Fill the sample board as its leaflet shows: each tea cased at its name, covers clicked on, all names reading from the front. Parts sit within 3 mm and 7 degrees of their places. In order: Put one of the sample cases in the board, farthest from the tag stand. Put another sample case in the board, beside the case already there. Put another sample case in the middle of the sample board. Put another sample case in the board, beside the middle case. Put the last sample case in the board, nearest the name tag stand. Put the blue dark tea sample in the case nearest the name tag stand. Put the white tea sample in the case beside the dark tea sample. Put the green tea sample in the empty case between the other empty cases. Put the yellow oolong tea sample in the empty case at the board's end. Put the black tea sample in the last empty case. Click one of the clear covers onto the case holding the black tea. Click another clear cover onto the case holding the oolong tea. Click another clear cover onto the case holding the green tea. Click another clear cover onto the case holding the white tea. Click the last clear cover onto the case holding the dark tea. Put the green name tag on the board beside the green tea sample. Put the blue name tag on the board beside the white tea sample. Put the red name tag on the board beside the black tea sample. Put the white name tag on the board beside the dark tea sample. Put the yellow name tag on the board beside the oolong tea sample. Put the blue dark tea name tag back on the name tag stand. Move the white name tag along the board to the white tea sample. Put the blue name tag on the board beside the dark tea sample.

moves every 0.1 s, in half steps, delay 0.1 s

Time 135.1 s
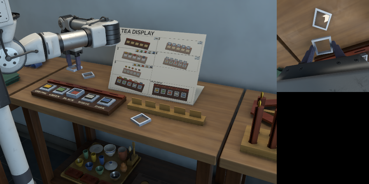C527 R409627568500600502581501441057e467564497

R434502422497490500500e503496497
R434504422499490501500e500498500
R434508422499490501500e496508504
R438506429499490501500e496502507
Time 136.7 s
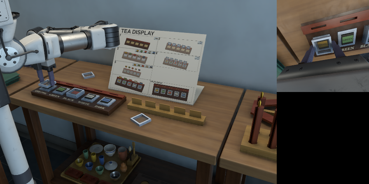C527 R385633538500600501588500453057e466568498

R500514500
R500510500
R500512500
R500518500
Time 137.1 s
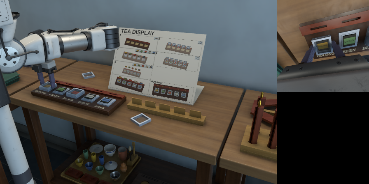C527 R385636538500600501589500454057e466569498

R500522500
R500522500
R500516500
R500506500
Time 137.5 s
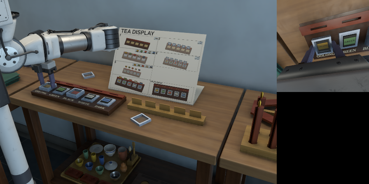C527 R385636538500600501589500454057e466570498

R500498500
R500494500
R500492500
hold
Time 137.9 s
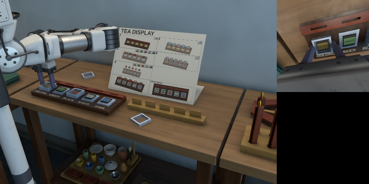C527 R385635538500600501589500454057e466570498

hold
hold
R500504500
R500508500
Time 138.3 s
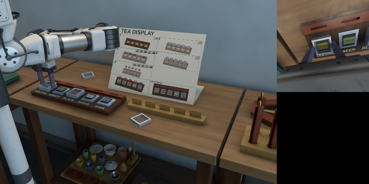C527 R385635538500600501589500454057e466569498

hold
R500502500
hold
hold
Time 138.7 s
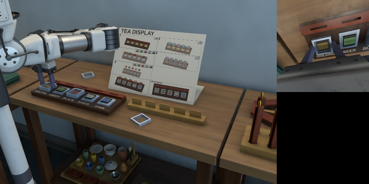C527 R385636538500600501589500454057e466570498

R500502500500500500510
R500502500500500500509
hold
hold
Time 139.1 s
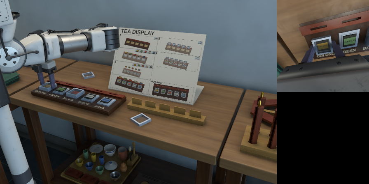C527 R385636538500600501589500454057e466570498

hold
R500500500
R500492500
R500476500
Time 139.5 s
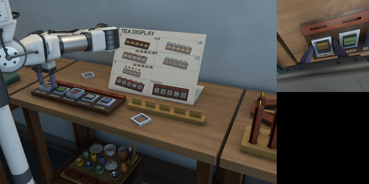C527 R385636538500600501589500454066e466570498

R511466511500506500500
R531466534500516500500
R549474555500524500500e513482487
R562484568500528500500e509488489
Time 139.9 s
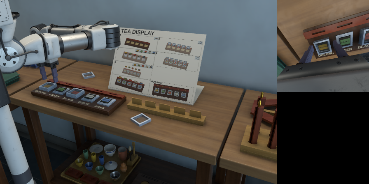C527 R389629543500600501585500447066e467568497

R569492575500530500500e506496492
R570496577500532500500e503494497
R570502577500530500500e499500501
R570500580501530499500e496502504
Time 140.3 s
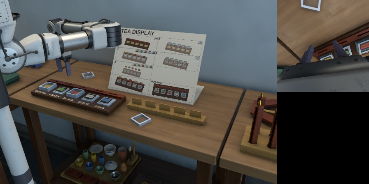C527 R403628559500600500571500429066e469566496

R569506578501530499500e490500513
R569516575500530500500e489510514
R563524570500528500500e486510517
R551534557501526499500
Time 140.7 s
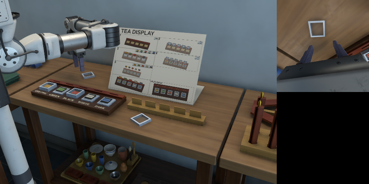C527 R416629574500600500556500417066e467567498

R534538537501522499500
R515532518503518500500
R504520507501510499500
R501508501501504499500
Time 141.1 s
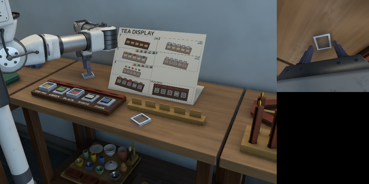C527 R424636582500600501541501409066e464570501

hold
hold
R499516499
R500530497
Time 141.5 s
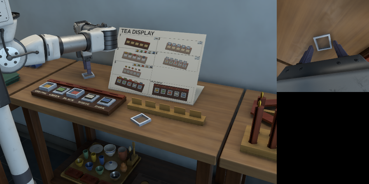C527 R424637583500600501540501408066e464571501

R499532499
R500522500
R500512500
hold
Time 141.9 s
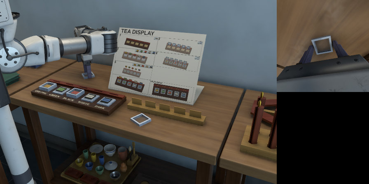C527 R424642582500600501540501408066e464574500

hold
hold
R500500500500500500479
hold
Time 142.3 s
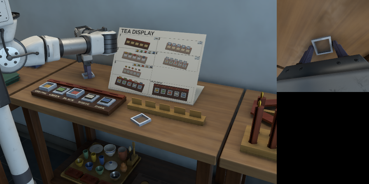C527 R424643582500600501540501408066e464574500

hold
hold
hold
hold
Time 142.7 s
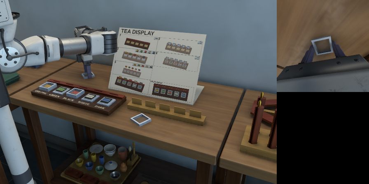C527 R424643582500600501540501408057e464574500

R500492500
R500480500
R496462493500494500500
R490442479500484500500
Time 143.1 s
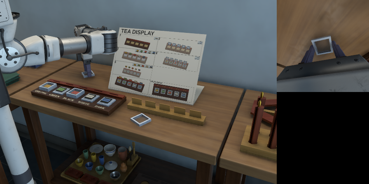C527 R424641582500600501540501408057e464573500

R482438456500476500500e524466476
R473448431500472500500e533472462
R465466411499470501500e534484455
R462482402497470500500e533488454
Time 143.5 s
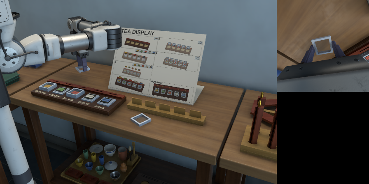C527 R420628571500600502556502417057e469568495

R461492401497470500500e527492459
R460498399497470500500e526502458
R460502399499470501500e520506461
R458504401499470501500e519498465
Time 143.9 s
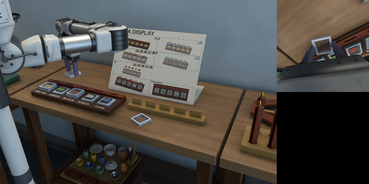C527 R411626550500600501573501431057e475566486

R462512408497472500500
R468516419497474500500
R475516440499478501500
R485516465499484501500
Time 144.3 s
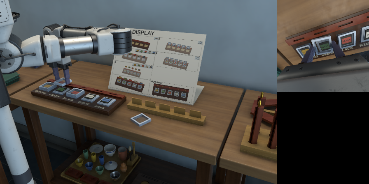C527 R404629531500600501585500448057e479567479

R493514484500490500500
R499508496500496500500
hold
hold
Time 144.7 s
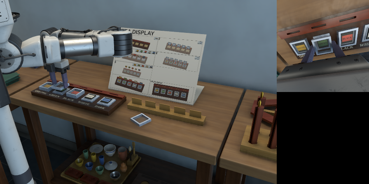C527 R403631528500600501588500453057e479569478

hold
R501508501
R500518503
R499520501
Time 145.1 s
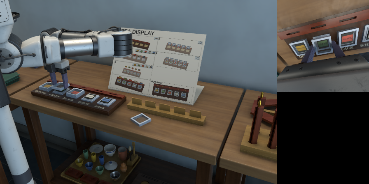C527 R403633528500600501588500453057e479569478

R500516500
R500512500
R500510500
R500514500
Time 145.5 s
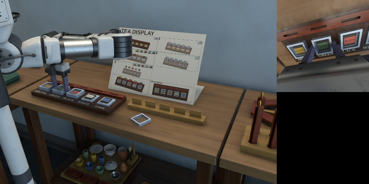C527 R403636528500600501588500453057e479571478

R500522500
R500524500
R500520500
R500510500
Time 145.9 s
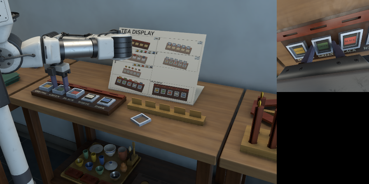C527 R403636528500600501588500453057e479571478

R500502500
R500496500
R500494500
R500494500
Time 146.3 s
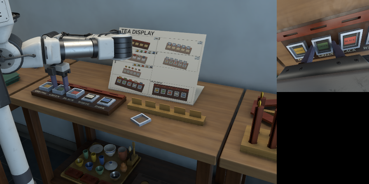C527 R403636528500600501588500453057e479571478

hold
hold
hold
R500504500
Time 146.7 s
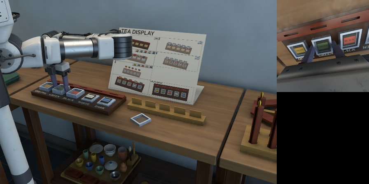C527 R403635528500600501588500453057e479571478

R500506500
R500506500
hold
hold
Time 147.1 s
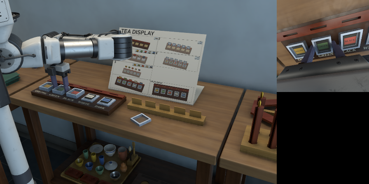C527 R403636528500600501588500453057e479572478

R500500500500500500510
R500500500500500500509
hold
hold
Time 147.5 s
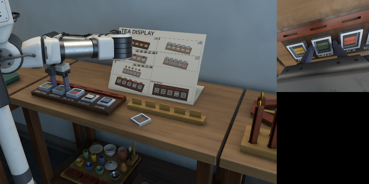C527 R403636528500600501588500453067e479572478

R500492500
R500478500
R513468513501508499500
R532466536503524497500
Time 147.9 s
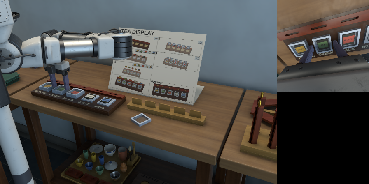C527 R403634528500600501588500453066e479571478

R553472560506538497500e506484492
R569484575506544497500e501482499
R577492581504544496500
R576498582503544494500
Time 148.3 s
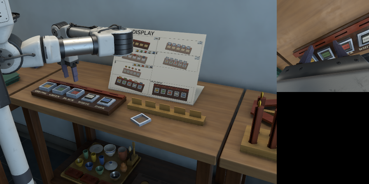C527 R415628542503600504571501430066e480567477

R577498584504544493500
R577500584504546493500e489492525
R577500584504546493500e484490532
R577500584506544492500e481496535
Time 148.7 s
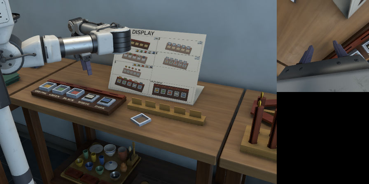C527 R432627560508600504544500410066e478566481

R576502582504544493500e477496542
R576502582503544492500
R577506584503544492500
R576512585501546493500e454504562
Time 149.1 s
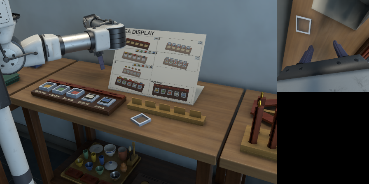C527 R448627578515599502513500401066e473565490

R569524575500544492500e449504565
R556534563500540492500
R538538544501532493500
R520530523500524494500
